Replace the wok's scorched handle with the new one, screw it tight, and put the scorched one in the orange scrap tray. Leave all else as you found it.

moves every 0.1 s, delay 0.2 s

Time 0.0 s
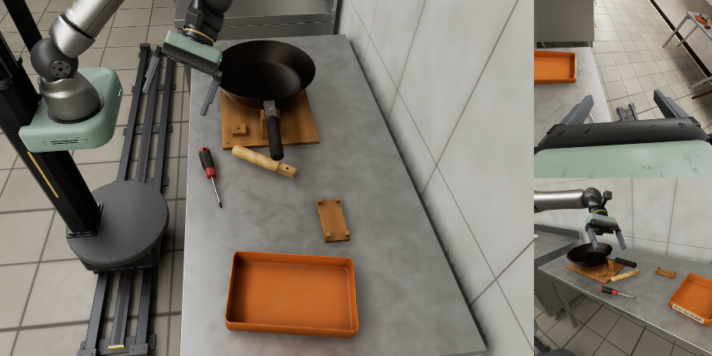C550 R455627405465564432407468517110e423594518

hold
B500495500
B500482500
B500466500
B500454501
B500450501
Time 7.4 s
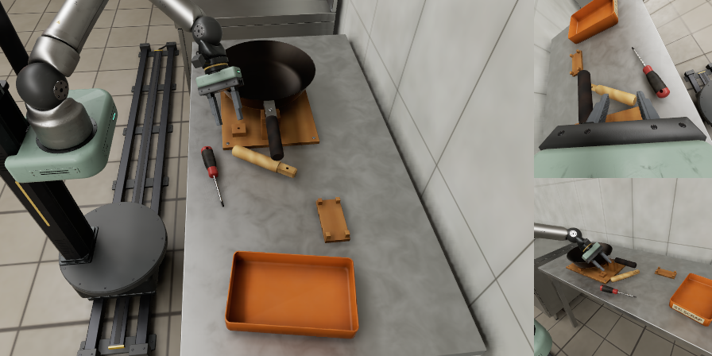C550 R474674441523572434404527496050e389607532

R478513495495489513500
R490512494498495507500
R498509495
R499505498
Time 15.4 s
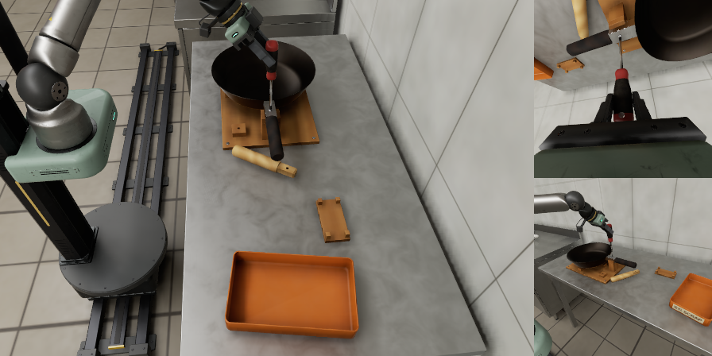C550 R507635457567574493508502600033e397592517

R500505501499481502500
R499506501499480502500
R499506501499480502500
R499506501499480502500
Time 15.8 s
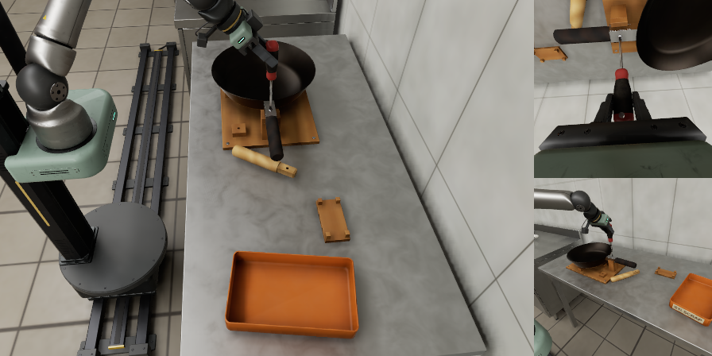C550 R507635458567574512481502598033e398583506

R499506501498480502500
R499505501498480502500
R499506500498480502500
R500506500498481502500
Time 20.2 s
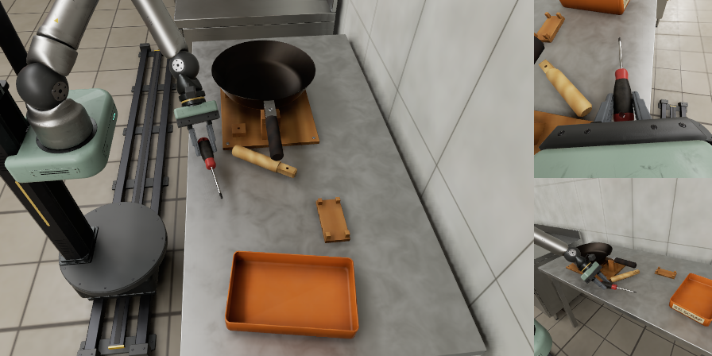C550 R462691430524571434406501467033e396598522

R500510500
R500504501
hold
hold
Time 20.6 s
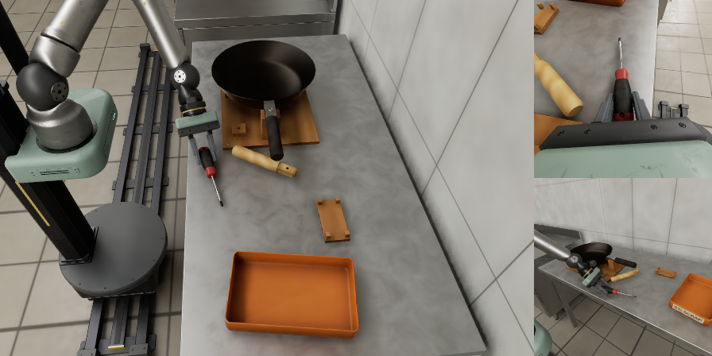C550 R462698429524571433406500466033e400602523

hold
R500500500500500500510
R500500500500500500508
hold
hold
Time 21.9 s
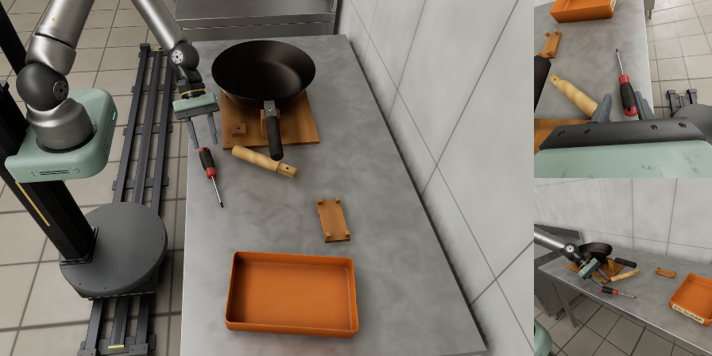C550 R463682434522575437403525495041e390597524

R513482505518542474500
R514483505518543475500
R514484506518545476500e517518504
R514486506517545477500e519521504
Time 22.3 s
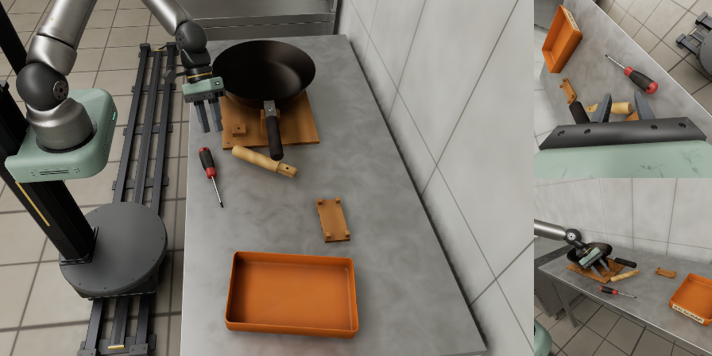C550 R469673436519583447439552560041e394601526

R515487507516546479500e520519502
R515489507516547480500e522516498
R516492507515547481500e523516496
R516493509515548483500e523516494
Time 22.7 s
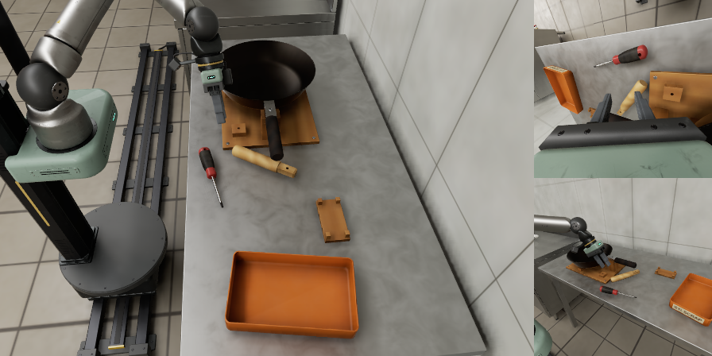C550 R475667439515589456503544590041e400608527

R517494510515549485500e523515492
R518496510514550486500e523514491
R519499510513550487500e522513490
R520501511513550489500e522513489
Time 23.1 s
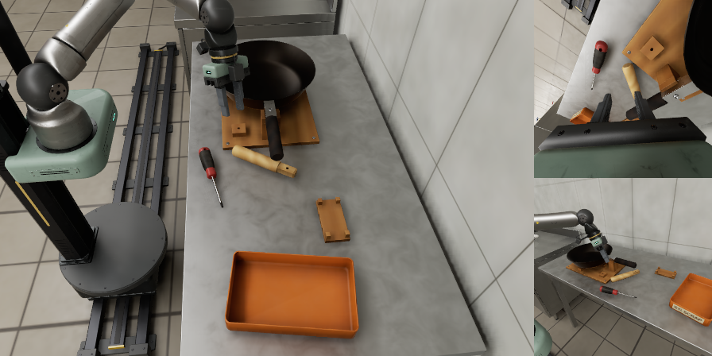C550 R483663444510595469580511559041e413617524

R520501512513551490500e521512488
R520502513512552492500e519509487
R520503513511552494500e519509486
R521503513510552495500e519509485
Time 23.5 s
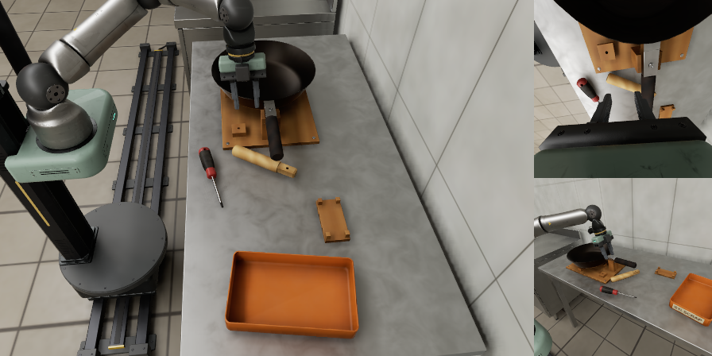C550 R492664449507598481598491485041e422622518

R520502513510553496500e517507485
R520502513510553498500e516503483
R518506511508547500500e511494484
R513513508505533500500e506495490
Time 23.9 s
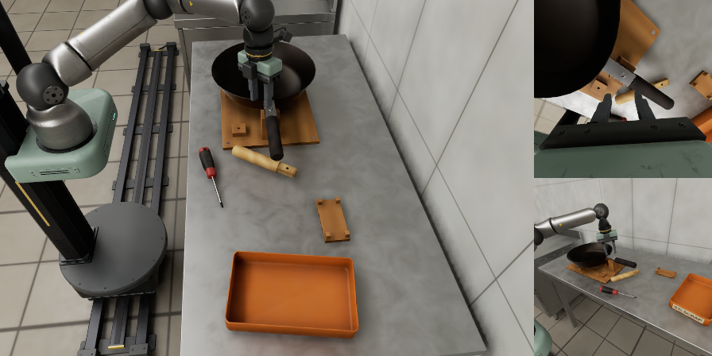C550 R500664454503600491564492424041e429625513

R507515505503520500500e504502496
R503512502e502505500
R500507500e500504502
R498505500
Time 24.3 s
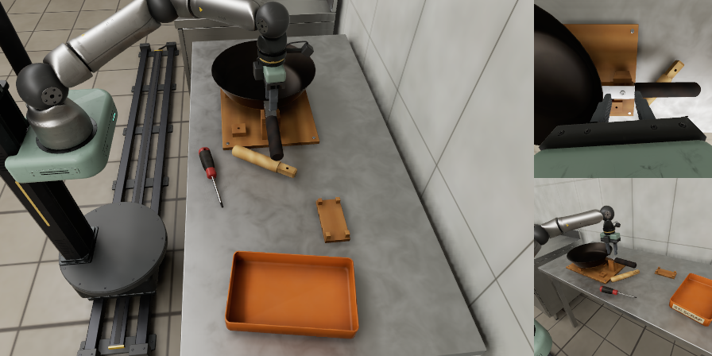C550 R506670458500600500515500401041e432625508

R498504500500500500500
hold
R499501500
hold
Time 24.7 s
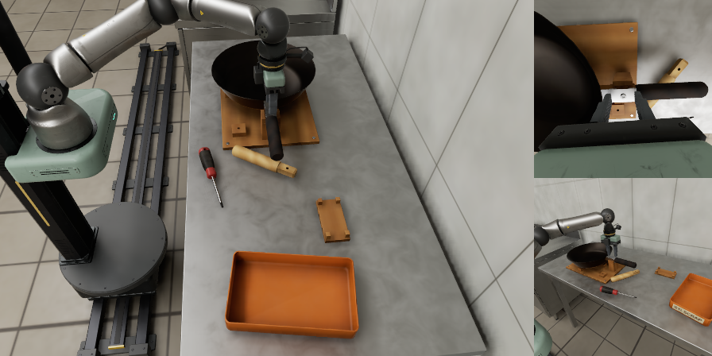C550 R505672458500600500515500401041e432626509

R500501500
hold
hold
R499503499500500500480
R499505499
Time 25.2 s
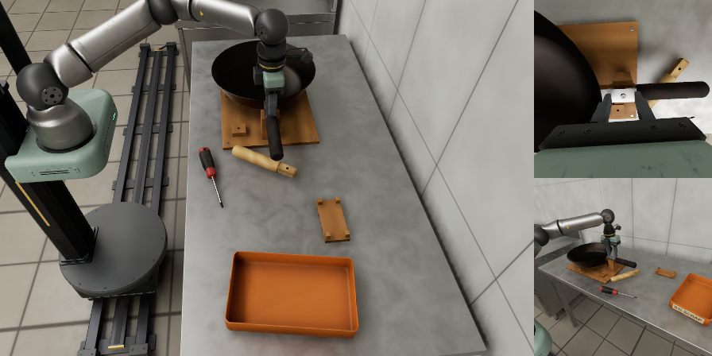C550 R505672458500600500515500401041e432626509

R500504500
hold
hold
hold
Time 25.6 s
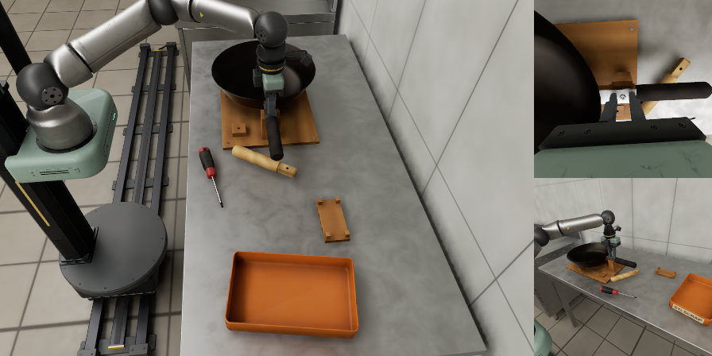C550 R505674457500600500515500401021e432627510

hold
hold
R500500500500500500479
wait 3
R500500500500487500500
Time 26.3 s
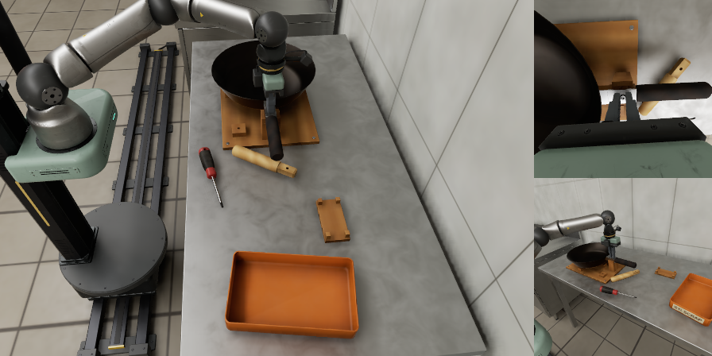C550 R505674457500600500515500401009e432627510

R500500500500463500500e498494500
R500500500500447500500
R500500500501443500500e497490498
R500500500501443500500
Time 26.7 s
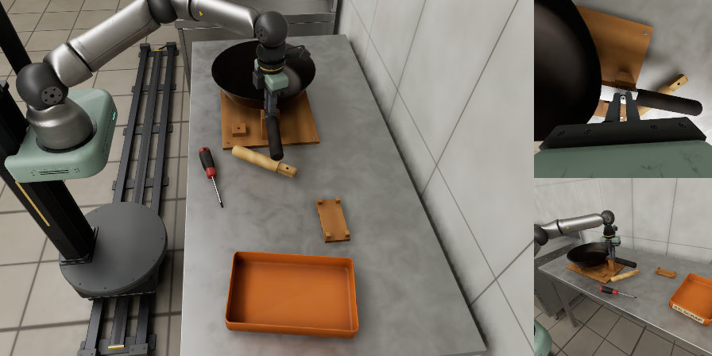C550 R505674457500600500560500420009e431624509

R500500500500443500500e498490497
R500500500500442500500
R501500500500442500500e498489496
R501500500500442500500
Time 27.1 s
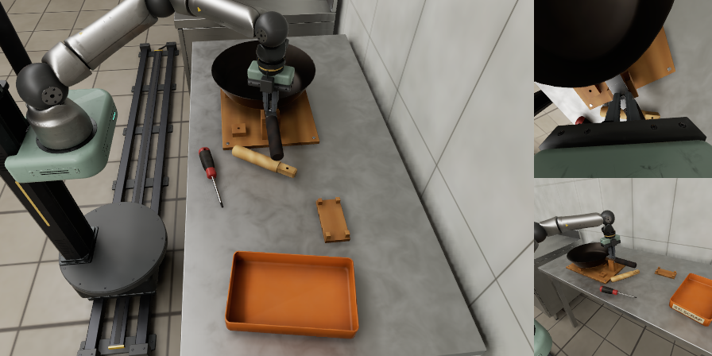C550 R505674458500600500600500495009e430619508

R500500500500442500500e497488496
R500500500500442500500
R500500500500443500500e497487494
R500500500500442500500
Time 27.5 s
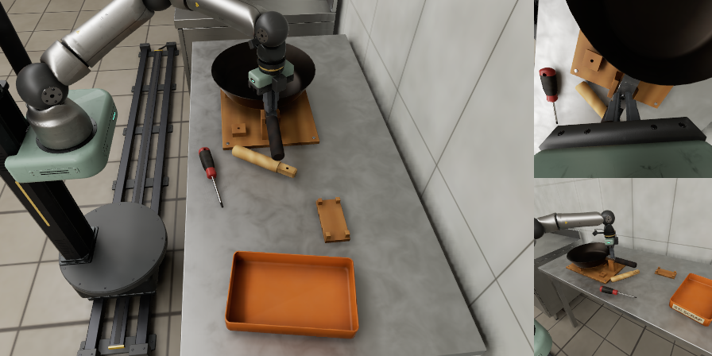C550 R505674457500600500566500575009e429613506

R500500500500442500500e498487493
R500500500500442500500
R500500500500443500500e497486492
R500500501500443500500
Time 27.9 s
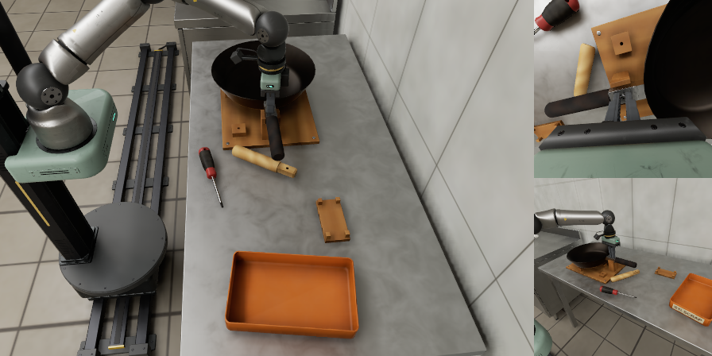C550 R505674457500600500495500600009e428609504

R500500501500442500500e496486491
R500500501500442500500
R500500501500442500500e496485489
R500500501500442500500
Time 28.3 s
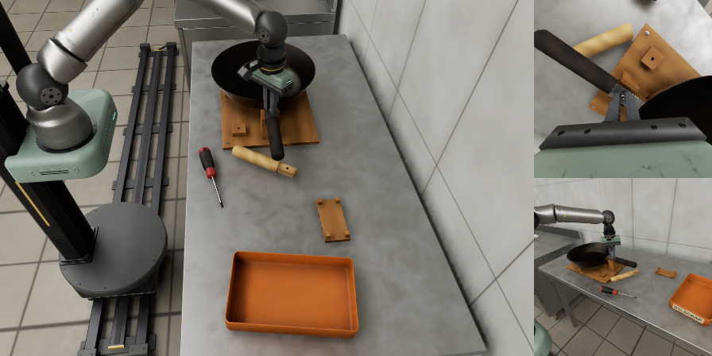C550 R505674457500600500419500559009e426602500

R500500501500443500500e497486487
R499500501500442500500
R499500501500442500500e497487486
R499500501501451501500
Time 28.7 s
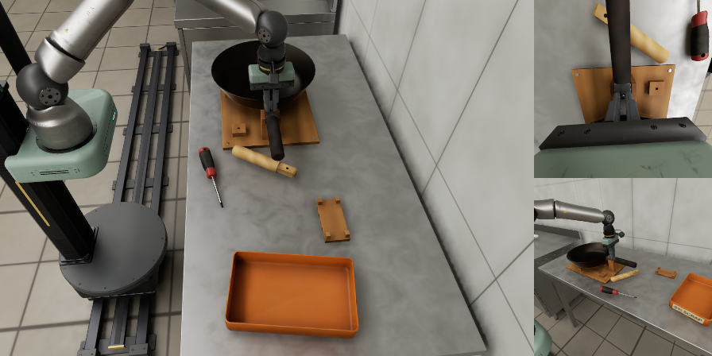C550 R505674457500600499407500463009e424594493

R500500500501465501500
R500500500500474500500e497487482
R500500500500478500500e496484476
R499501500501479500500e497481464
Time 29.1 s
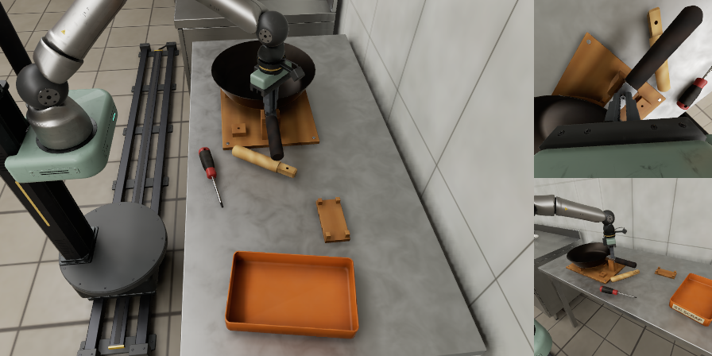C550 R505674457500600499444499417009e423589486

R499501500501479500500e497479451
R500501500500479500500e498483446
R500501500500479500500e500489447
R500501501501479500500e501495448
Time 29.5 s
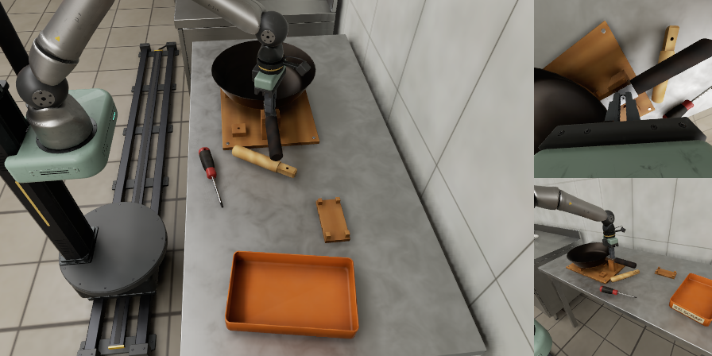C550 R505674457500600499473499404009e422581467

R500501501501479500500e502501449
R500501501500480500500e504506449
R500500500500486500500e503506465
hold
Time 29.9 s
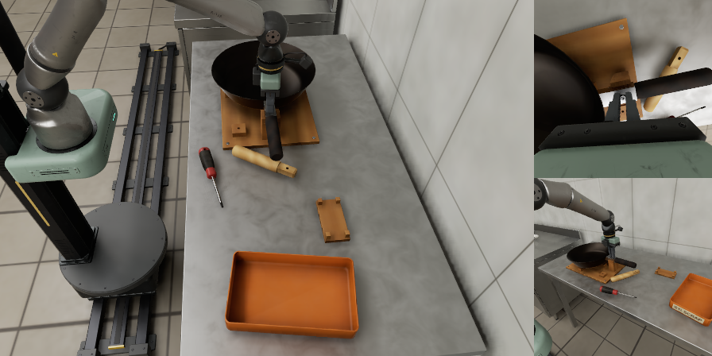C550 R505674457500600499502499400009e422580450

R500500501
hold
hold
hold
hold
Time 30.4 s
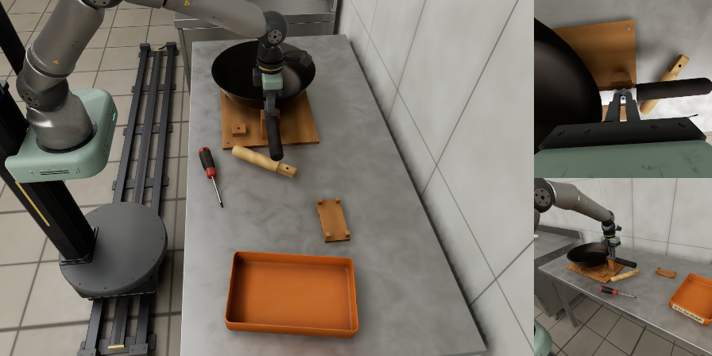C550 R505674457500600499510499400009e422581441

hold
R500500502
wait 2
R500500502501500500510
R500500502501500500509
hold
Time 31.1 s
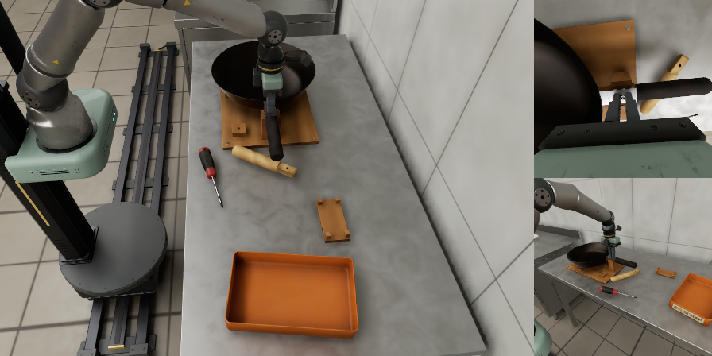C550 R505674457500600500510500400014e422581441

hold
R500500499500509500500
R500500500500532500500
R501500501500550500500
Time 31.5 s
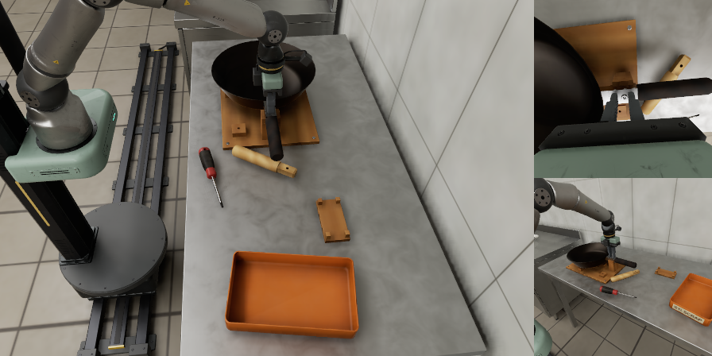C550 R505674458500600500504500400018e422581441

R501500500500557500500
R500499499500558500500
R500499500500558500500
R500500500500557500500
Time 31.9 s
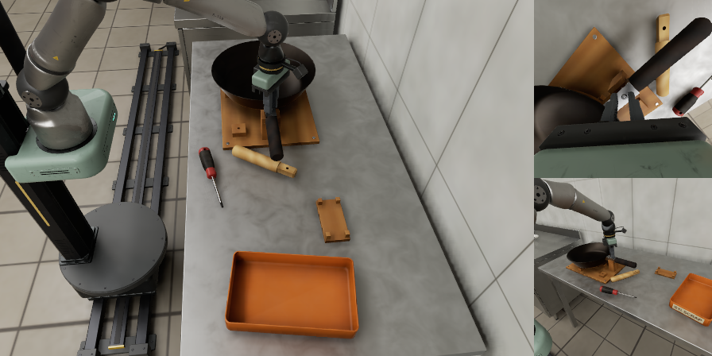C550 R505673458500600500429500429018e422580447

R500501500500557500500
R500500500500558500500
R500500500500558500500
R500500500500558500500
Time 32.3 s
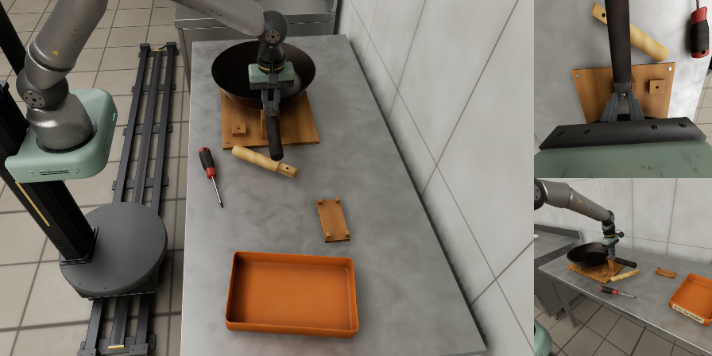C550 R505673458500600500400500499018e422580452

R500500500500557500500
R500500500500558500500
R499500500500558500500
R499500500500557500500
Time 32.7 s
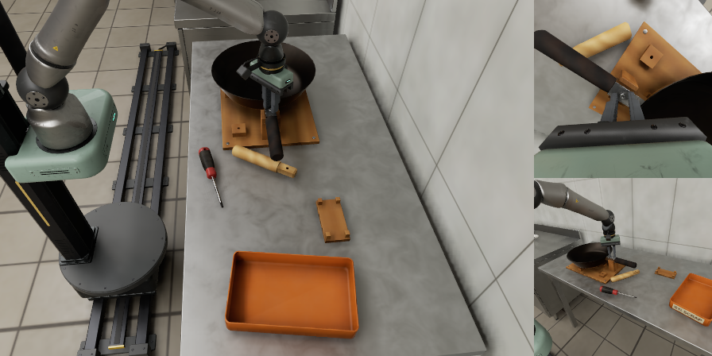C550 R505673458500600500446500584018e421580460

R500500500500557500500e501503518
R500501500500558500500
R500500501500558500500
R500500500500557500500
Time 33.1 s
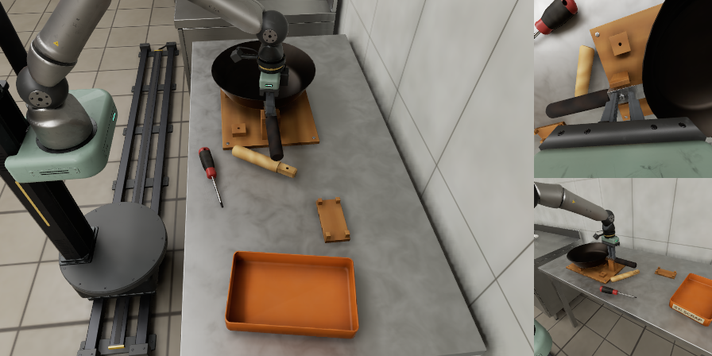C550 R505674458500600500531500595018e421581467

R500500500500557500500
R500500500500558500500
R500500500500558500500
R500500500500557500500
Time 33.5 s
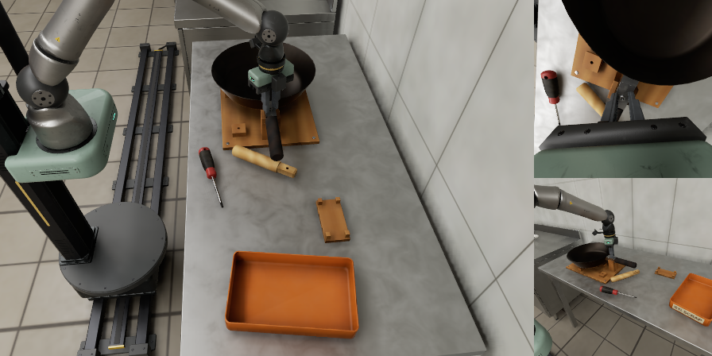C550 R505673458500600500593500536018e422583473

R500500500500557500500
R500500500500558500500
R500501500500558500500e502509518
R500500500500557500500
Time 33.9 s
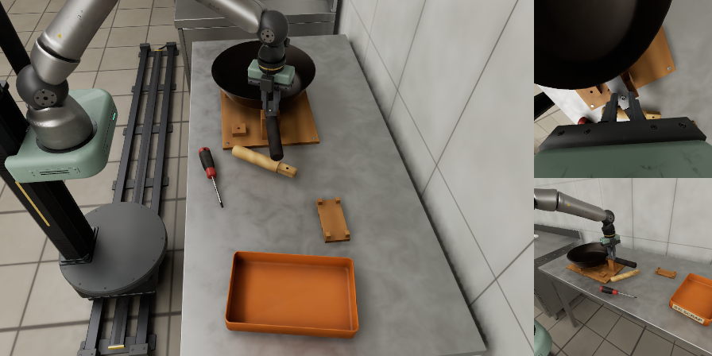C550 R505673458500600500587500450018e422586480

R500500500500557500500
R500500500500549500500
R500501500500526500500
hold
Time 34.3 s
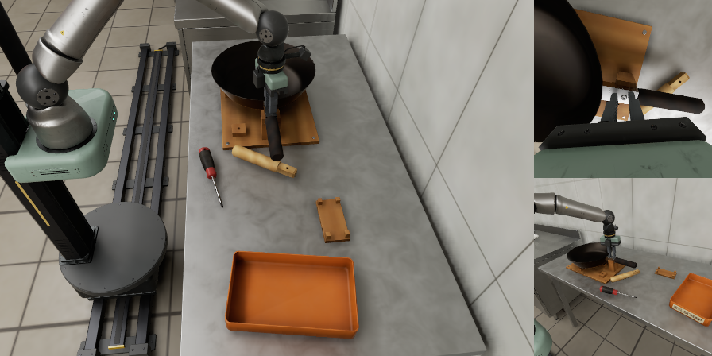C550 R505673458500600501521501402018e423590487

hold
hold
R500500500500500500482
hold
hold
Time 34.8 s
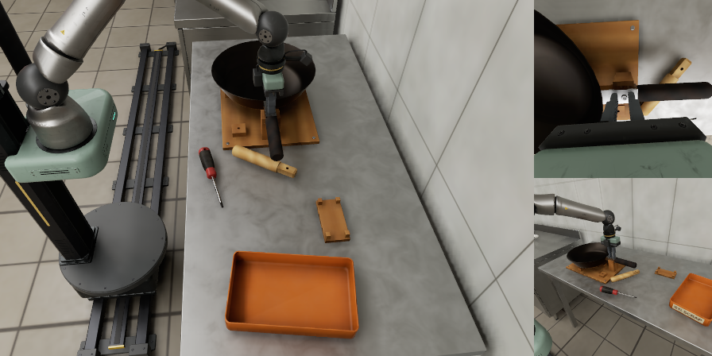C550 R505674458500600501515501401018e423590487

hold
R500500501500490500500
R500500500499468500500
R500500500500450500500
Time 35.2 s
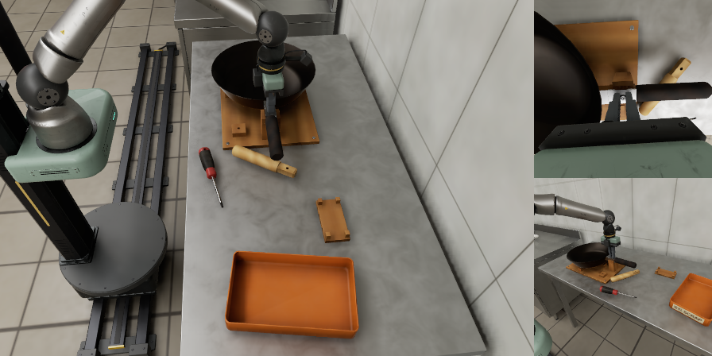C550 R505674458500600501515501401009e423590487

R501500500500443500500
R501500499500442500500e499493486
R500500499500442500500
R500500499500442500500
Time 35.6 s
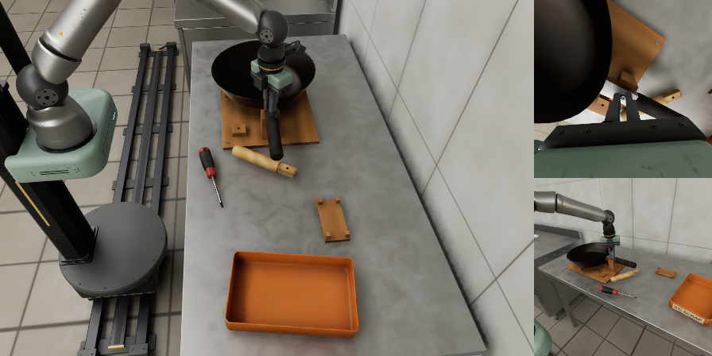C550 R505673458500600500580500440009e423586480

R500500499500442500500
R500500499500443500500
R500500499500443500500
R500500499500442500500
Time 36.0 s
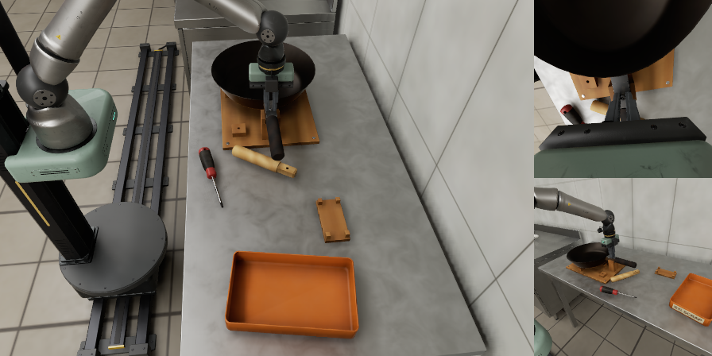C550 R505673458500600500597500525009e422583473

R500500500500442500500
R500500500500443500500
R500500500500443500500
R501500500500442500500
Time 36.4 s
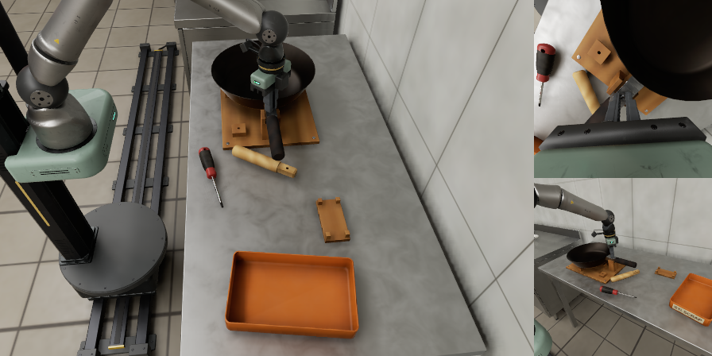C550 R505673458500600500542500591009e421581466

R501500500500442500500e501499489
R500500500500442500500
R500500501500443500500
R500500501500443500500
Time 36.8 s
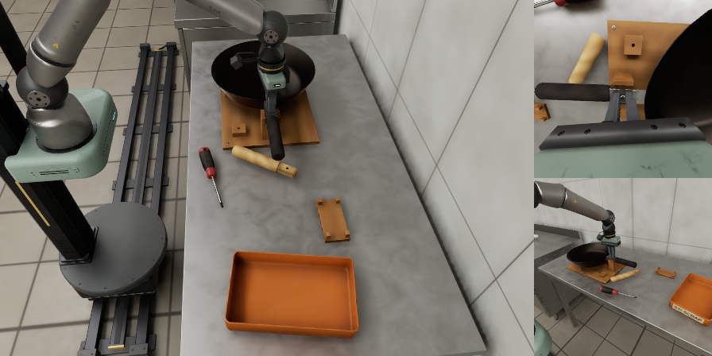C550 R505673458500600500456500590009e422580460

R500500501500442500500
R500500501500442500500
R500500501500443500500
R499500501500443500500
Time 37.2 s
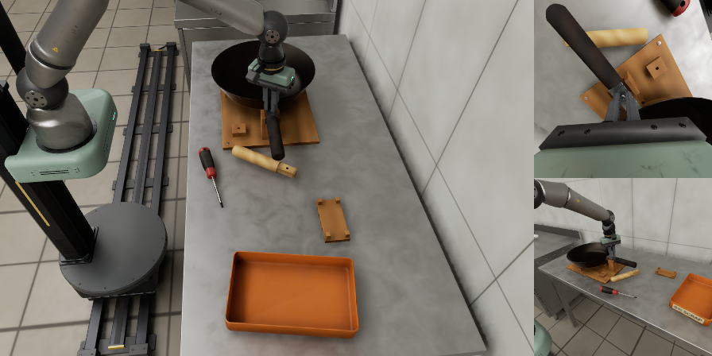C550 R505673457500600500406500533009e422580455

R499500501501442501500
R499500501501442501500
R500500501500442500500
R500500501500442500500
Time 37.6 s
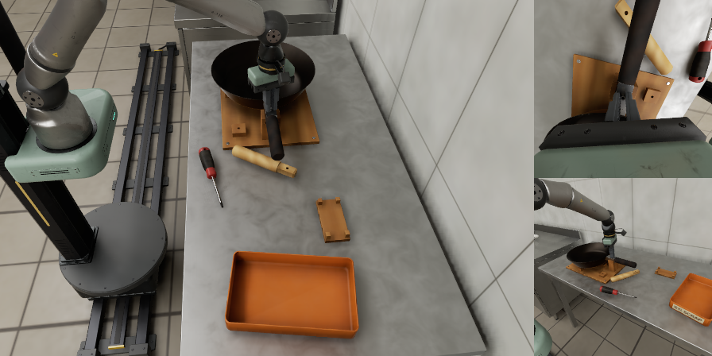C550 R505673457500600500421500438009e422580447

R500500501501443500500
R500500500501452500500
R500500500500474500500
hold
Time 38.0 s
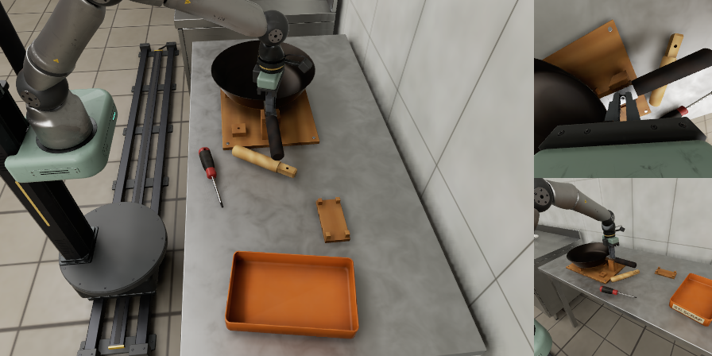C550 R505673458500600500487500401009e422581442

hold
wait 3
R500500499
hold
hold
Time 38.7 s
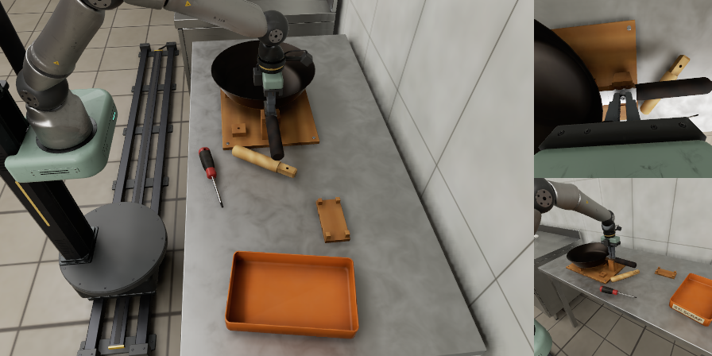C550 R505673458500600500510500401009e423582440

R500500499500500500510
R500500499500500500509
hold
hold
R500500501500509500500
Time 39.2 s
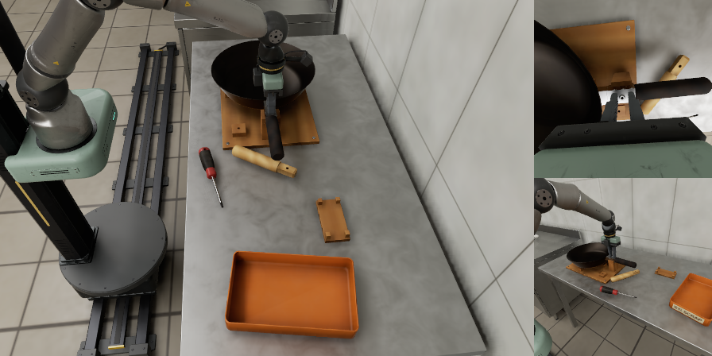C550 R505673457500600500510500401018e423582440

R500500500500532500500
R500500500500550500500
R500500500500557500500
R500500500500558500500
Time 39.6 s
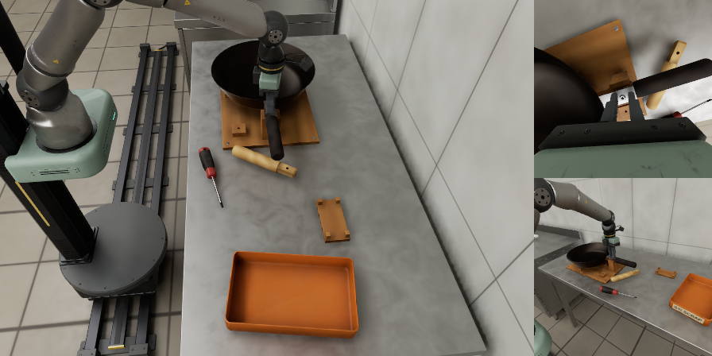C550 R505673457500600500467500406018e422581443

R500499500500558500500
R500500500500557500500
R500500500500557500500
R500500500500558500500
